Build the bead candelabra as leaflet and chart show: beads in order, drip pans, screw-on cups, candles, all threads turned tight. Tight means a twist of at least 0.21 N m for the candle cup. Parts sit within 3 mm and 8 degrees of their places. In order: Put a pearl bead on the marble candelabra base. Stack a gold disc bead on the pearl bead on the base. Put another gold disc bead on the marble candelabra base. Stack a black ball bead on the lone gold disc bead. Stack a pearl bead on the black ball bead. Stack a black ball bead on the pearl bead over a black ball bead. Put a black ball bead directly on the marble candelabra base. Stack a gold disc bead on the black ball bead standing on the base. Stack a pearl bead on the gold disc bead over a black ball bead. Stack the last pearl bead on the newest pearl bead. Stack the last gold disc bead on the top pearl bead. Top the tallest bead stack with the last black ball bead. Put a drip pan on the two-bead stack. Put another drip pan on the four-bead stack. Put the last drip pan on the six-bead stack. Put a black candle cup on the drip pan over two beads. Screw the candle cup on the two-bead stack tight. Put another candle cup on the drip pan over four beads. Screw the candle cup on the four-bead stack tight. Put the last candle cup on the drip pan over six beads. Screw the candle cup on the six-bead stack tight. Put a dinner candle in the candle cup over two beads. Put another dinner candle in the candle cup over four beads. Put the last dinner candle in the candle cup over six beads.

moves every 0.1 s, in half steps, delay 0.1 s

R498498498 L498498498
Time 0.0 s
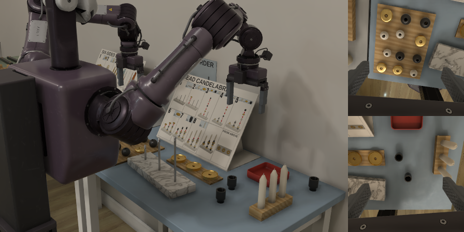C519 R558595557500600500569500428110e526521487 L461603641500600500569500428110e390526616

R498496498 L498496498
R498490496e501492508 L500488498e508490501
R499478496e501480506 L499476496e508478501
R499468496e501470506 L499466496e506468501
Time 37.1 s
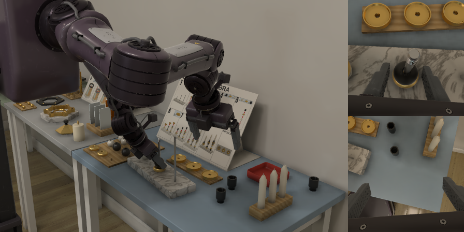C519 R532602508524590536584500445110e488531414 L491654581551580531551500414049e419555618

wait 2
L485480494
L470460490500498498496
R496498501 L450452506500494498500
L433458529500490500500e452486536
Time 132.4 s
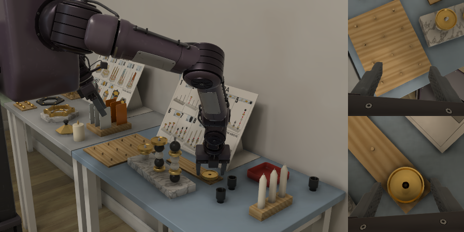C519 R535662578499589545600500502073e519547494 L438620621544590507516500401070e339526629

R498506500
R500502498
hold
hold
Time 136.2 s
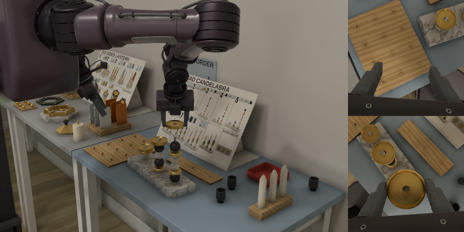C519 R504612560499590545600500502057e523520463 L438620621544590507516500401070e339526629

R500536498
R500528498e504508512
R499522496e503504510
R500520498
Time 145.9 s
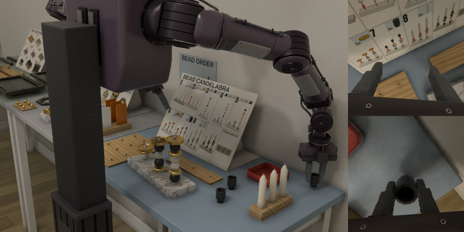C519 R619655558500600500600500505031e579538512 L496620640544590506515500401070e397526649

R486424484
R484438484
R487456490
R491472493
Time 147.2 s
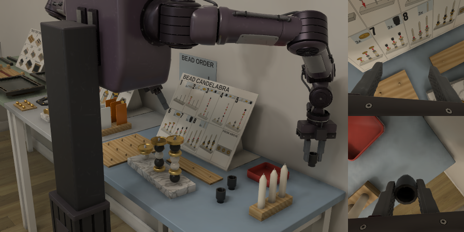C519 R609638555499600500600501505031e574527501 L490620640543590507515500401070e389526649

B460534502
B456537502
B454539501
B454540501
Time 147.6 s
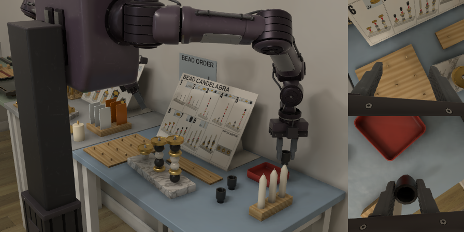C519 R586637556500600500600500506031e549527502 L466620641544590507516500401070e364526649

B456538501
B461534501
B467528500
B474522500
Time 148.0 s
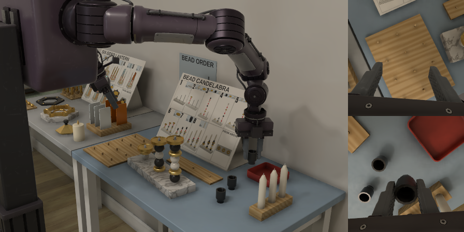C519 R561637558500600500600500506031e526528503 L441620642544590507516500401070e341526650

B483514501
B493506501
hold
hold
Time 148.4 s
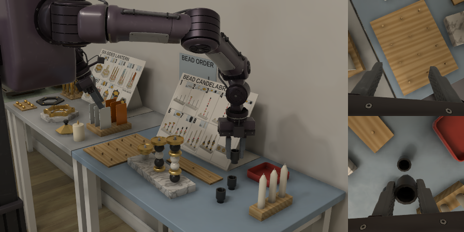C519 R553637558500600500600500506031e520528504 L432620642544589507516500401070e335526650

hold
hold
hold
hold
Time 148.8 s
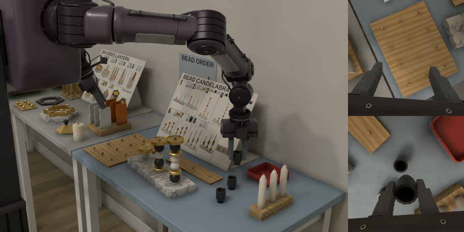C519 R554638558500600500600500506031e520527503 L434620642544590507516500401070e334526650

hold
hold
hold
R498472498
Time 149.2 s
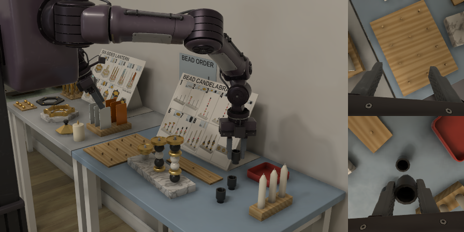C519 R553637558500600500600500506031e520528503 L433620642544590507516500401070e335526650

R488444502
R462442517
R432454533500498500500
R417470543500496500500
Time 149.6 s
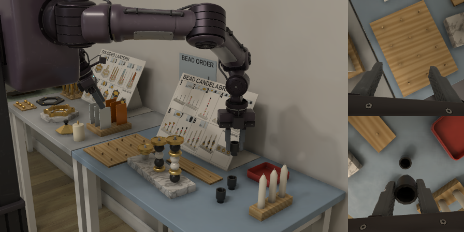C519 R548628560500600500600500506031e520522500 L433620641544590507516500401070e334526650

R412482550500496500500e498492531 Le506502503
R408488550500496502500e499494538
R408488550500496502500e495500543 Le504500503
R407488548500496500500e492502547
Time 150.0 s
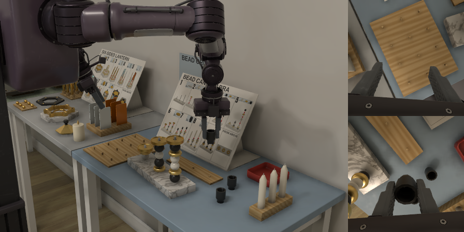C519 R526623574500600500600500510031e520521507 L433620642544590507516500401070e335525650

R407488546500496500500e491502552
R407486548
R409488548500496500500
R409492548500496502500
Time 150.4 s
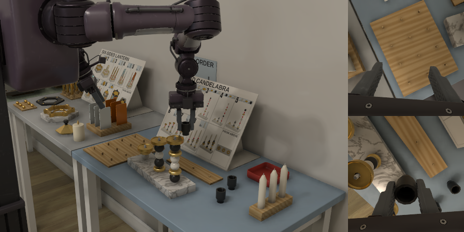C519 R508621584500600500599500512031e518522518 L433620642544590507516500401070e335526650

R409500546500496502500
R411512546500496500500
R417524543500496500500e465518573
R430530535
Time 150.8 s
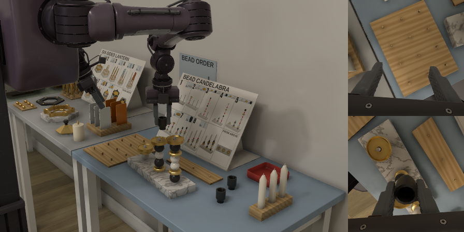C519 R488623595500600500599500515031e512525534 L433620642544590507516500401070e335526650

R445532527502498500500
R464528517
R479520509500498502500
R490510503
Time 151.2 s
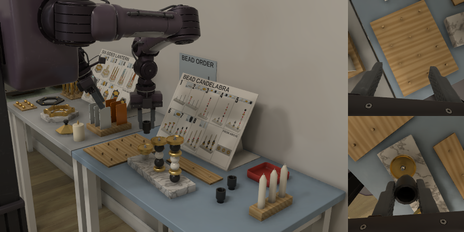C519 R477629601500600500599500516031e507530541 L433620642544590507516500401070e335526650

R496502499
hold
hold
R499514496
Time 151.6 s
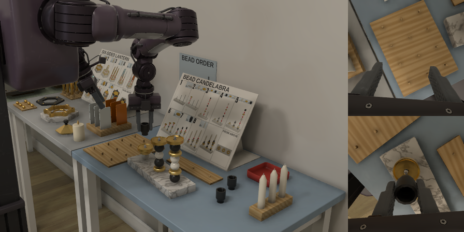C519 R477630602499600500599501517031e507530541 L433620642544590507516500401070e335526650

R499530496502500498500
R499536496
R501534496
R499526496
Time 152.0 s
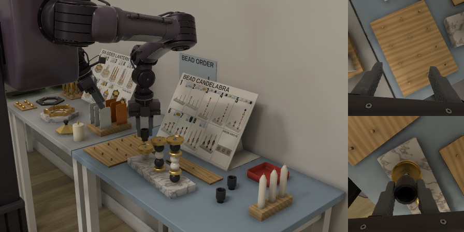C519 R477638602500600500599500517031e506535542 L433620642544590507516500401070e335526650

R499520496
R499516496
R499512496
hold
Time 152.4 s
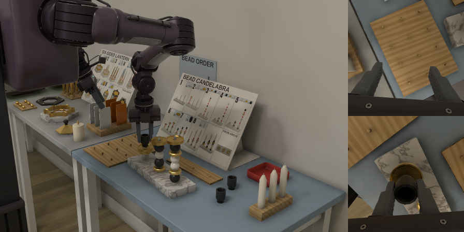C519 R477642601500600500599500517031e505537542 L433620642544590507516500401070e335526650

hold
hold
R500504498500540500490e496510502
R500504498500580500500
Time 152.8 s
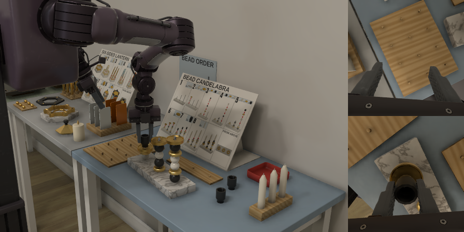C519 R477642601500600500600500496031e505537542 L433620642544590507516500401070e335526650

R500504498500594500500
R499504496500596500500
R499504496500594500500e495526495
R499504496498588500511
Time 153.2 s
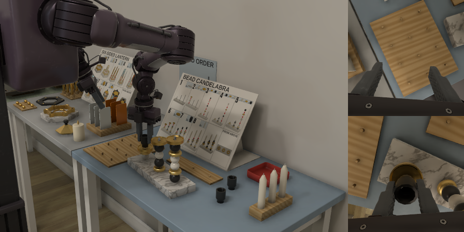C519 R477642601500600500578500438031e505544539 L433620642544590507516500401070e335526650

R499504496498558500500
R499504496500526500500
hold
hold
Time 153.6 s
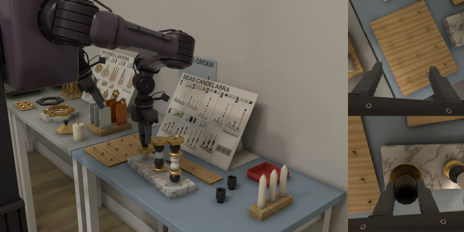C519 R477642601500600500559500419038e505546539 L433620642544590507516500401070e335526650

hold
hold
hold
hold
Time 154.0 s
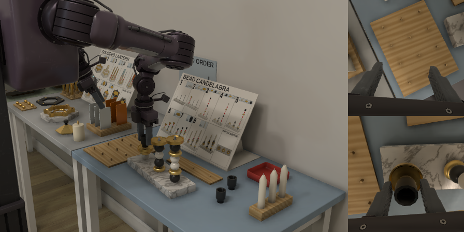C519 R477643601500600500559500419042e504546539 L433620642544590507516500401070e335526650

hold
R500498498
hold
R500498498500494500500
R500498498500456500500
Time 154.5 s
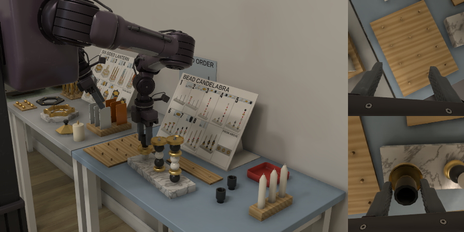C519 R477642601500600500560500420042e504546539 L433620642544590507516500401070e335526650

R499498496500414500500
R498498496500396500500e500468516
R500498498502394500500
R500498498500394500500
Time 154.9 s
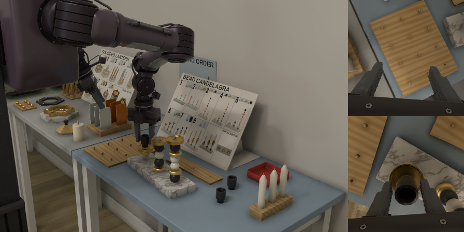C519 R477642601500600500598500481042e505540541 L433620642544590507516500401070e335526650

R499500496500394500500e496466517
R499500496502394500500
R499498496500394500500
R499498496500396500500e490464519
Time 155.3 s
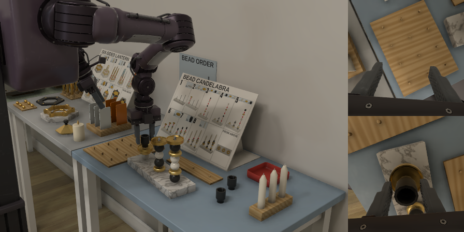C519 R476643601500600500581500559042e504533545 L433620642544590507516500401070e335526650

R500498498500394500500
R500498498500394500500
R499498496500396502500e485468522
R501498496502394500500e488472516
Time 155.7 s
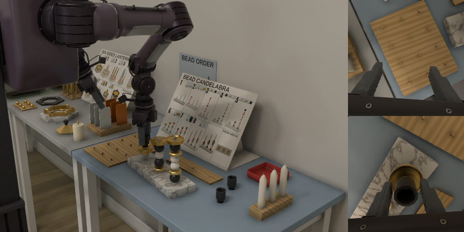C519 R476642601499600500513500599042e501525549 L433620642544590507516500401070e335526650

R500498498502394500500e491488509
R499498496500394500500e497500504
R499498496500394500500e498502502 Le502504500
R499500496500394502500e498504502
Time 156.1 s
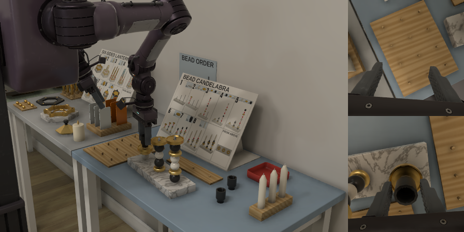C519 R476642601499600500436500577042e501523550 L433620642544590507516500401070e334527650

R500500498500396502500e496500502 Le504496503
R499500496502394500500e497498506
R500498498502394500500e496502502
R500498498500394500500e498508502
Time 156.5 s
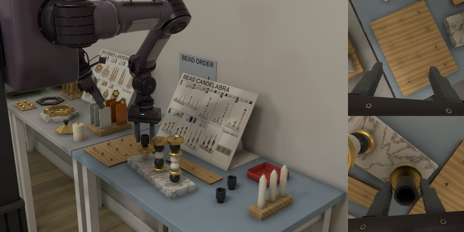C519 R477642601499600500400499506042e500523550 L433620642544590507516500401070e335526650

R499498496500396500500e498506502
R499498496500394502500e497500504
R500498498500394502500e495500505
R500500498502394500500e496504502
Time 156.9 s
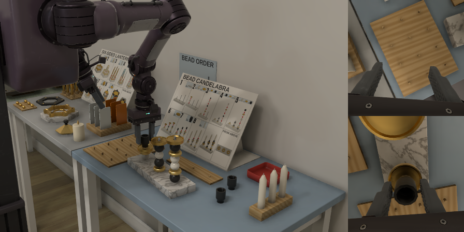C519 R477642601499600499427498431042e500523551 L433620642544590507516500401070e335526650

R499498496502394500500e500504502
R499498496500394500500e495494507 Le506500501
R499498496500402500482
R500498498500436500500
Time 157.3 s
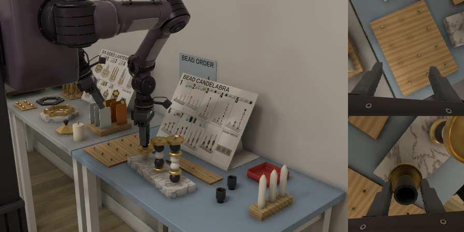C519 R476642601500600499498499400042e499521552 L433620642544590507516500401070e335526650

R500498498500474500500
hold
hold
hold
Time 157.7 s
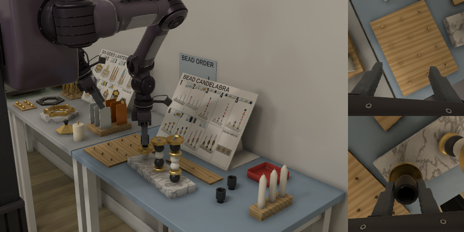C519 R476642601500600499510499400031e498520553 L433620642544590507516500401070e335526650

R502498498500500500500
hold
R502500498500500500490
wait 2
R502500498500544500500
R502500498500586500500
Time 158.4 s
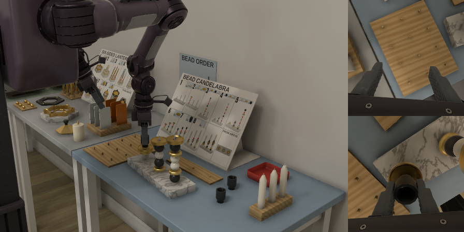C519 R476642601500600499505499400031e499521552 L433620642544590507516500401070e335526650

R502500498500600500500
R501500496500602500500
R499500496500602500500
R499500496500602500500
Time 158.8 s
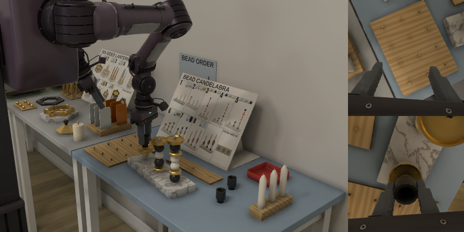C519 R476642601499600499435499424031e503529547 L433620642544590507516500401070e335526650

R499500496500602500500
R499500496498602500500
R499500496498600500500
R499500496500600500500
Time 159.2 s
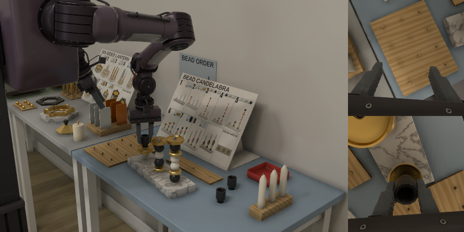C519 R477642602499600500400499493031e505536543 L433620642544590507516500401070e335526650

R499500496500602500500
R498500496498602500500
R498500496500600500500
R498500496500600500500e497524492
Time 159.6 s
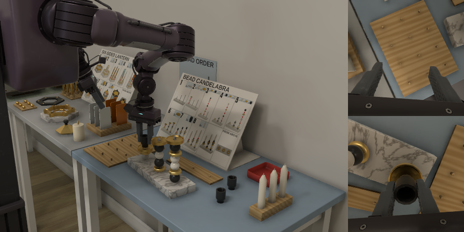C519 R477642601500600500431499572031e505544539 L433620642544590507516500401070e335526650

R498500496500602500500
R498500496500602500500
R498500496500600502500e495520495
R498500496500600500500e496506501
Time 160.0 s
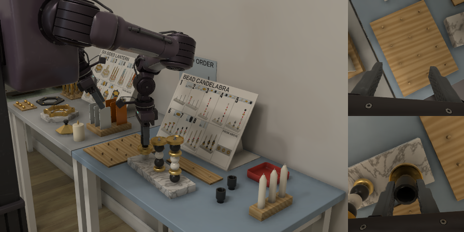C519 R477643601500600501493499600031e505548537 L433620642544590507516500401070e334526650

R498500498500602500500e496506501
R498500498500602500500e496504502
R498500498500602500500e497498506
R498500498500600500500e497498506
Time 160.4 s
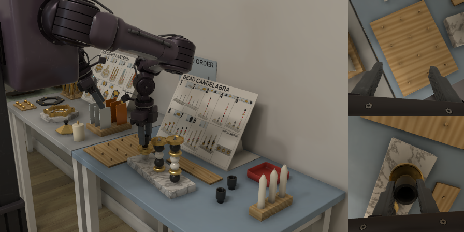C519 R477643601500600500565500576031e504549537 L433620642544590507516500401070e335526650

R498500498500602500500e497496506
R498500498500602500500e497498506
R498500498500602500500e497498506
R498500498500602500500e497502504
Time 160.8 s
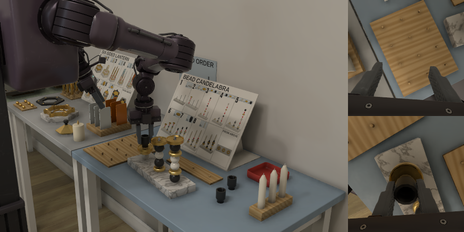C519 R477643601500600500600500508031e504548538 L433620642544590507516500401070e335526650

R500500500500600500500e497502504
R500500500500594500511
R500500498500562500500
R500500498500526500500
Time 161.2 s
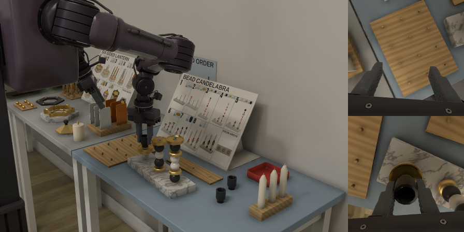C519 R476643601500600500580500440031e504550537 L433620642544590507516500401070e335526650

hold
R500498498
hold
hold
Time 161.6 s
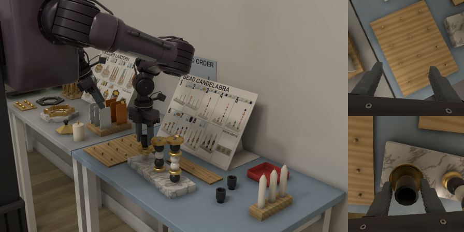C519 R476643601500600500577499436042e504551537 L433620642544590507516500401070e335526650

hold
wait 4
R501500496
hold
hold
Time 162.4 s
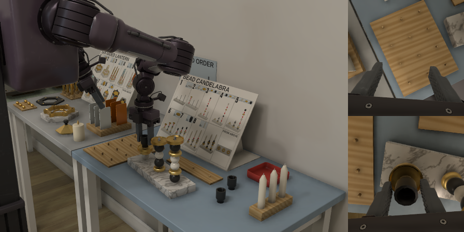C519 R477643601500600500577500436042e504551537 L433620642544590507516500401070e335526650

hold
R500498498500456500500e501482510
R500498498500412500500
R498498498500398500500
R498498496500396500500
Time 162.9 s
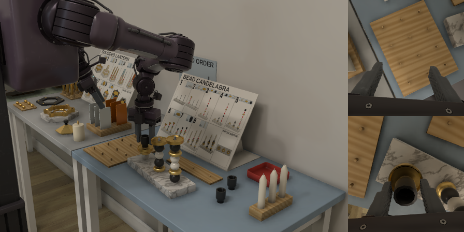C519 R477643601501600500597499474042e504546539 L433620642544590507516500401070e335526650

R500498498502396502500e502468514
R500498498500396502500
R499498496500396500500
R499498496502398500500
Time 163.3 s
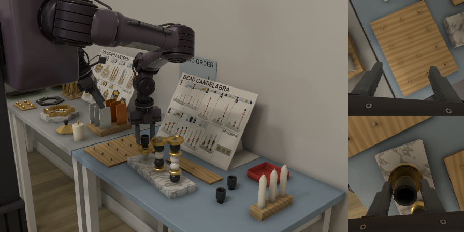C519 R477643601500600500580500560042e505539542 L433620642544590507516500401070e335526650

R500498498502398500500e495466521
R500498498500396500500
R499498496500396500500
R499498496500398500500
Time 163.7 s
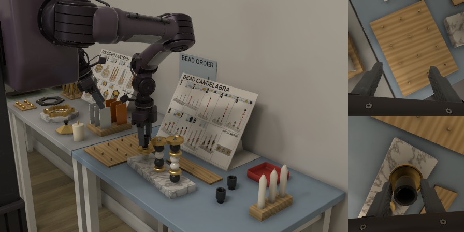C519 R477643601500600500523500597042e504532545 L433620642544590507516500401070e335526650

R500498498502396500500e487466522
R500498498502396502500
R499498496500398500500
R499500496500398500500e486482516
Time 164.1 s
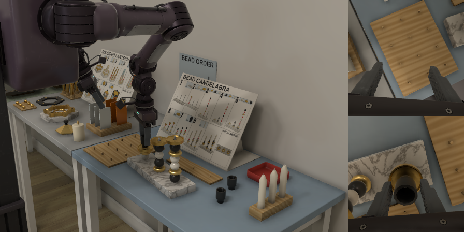C519 R477643601499600500446499584042e501525549 L433620642544590507516500401070e335526650

R499498496500396500500e493494507
R501498496502396500500e499500504
R499498496500396502500e497500504
R499500496500398502500e497502504
